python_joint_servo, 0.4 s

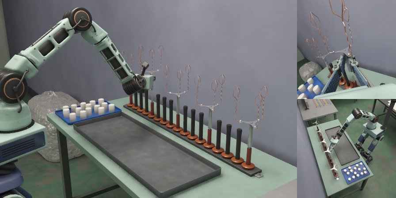R joints 0 53 -17 99 -41 -67 29, 770 6 227, 89 43 -14, 43 -90 0, 13. Torso joints 303. Base. Camera -505 -1156 696, 70 64 -32, 67 -74 -2
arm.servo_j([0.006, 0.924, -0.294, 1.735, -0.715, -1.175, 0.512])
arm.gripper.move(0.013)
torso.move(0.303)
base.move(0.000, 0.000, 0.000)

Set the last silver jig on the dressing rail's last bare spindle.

arm.servo_j([0.006, 0.929, -0.296, 1.734, -0.717, -1.171, 0.508])
arm.gripper.move(0.000)
